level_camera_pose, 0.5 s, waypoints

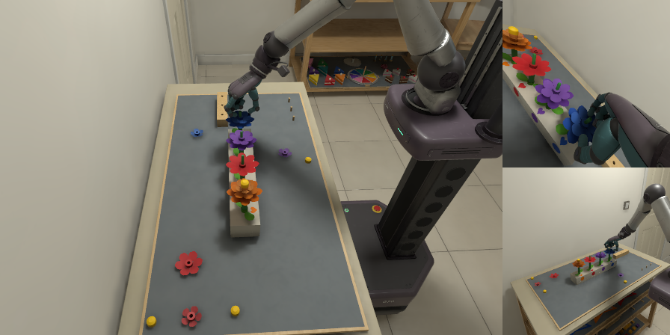R -15 664 871, -1 99 -12, -91 -6 -42, 23, tips 17 20 107, 17 73 108, 6 43 74, -10 40 65, -21 39 59. Base. Camera 819, 1 72 70, 100 -2 0
R496666468499599488409494458023t500500500i500500500m500500500r500500500l500500500 B500500500

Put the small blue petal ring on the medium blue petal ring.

R489653470499600490406495465023
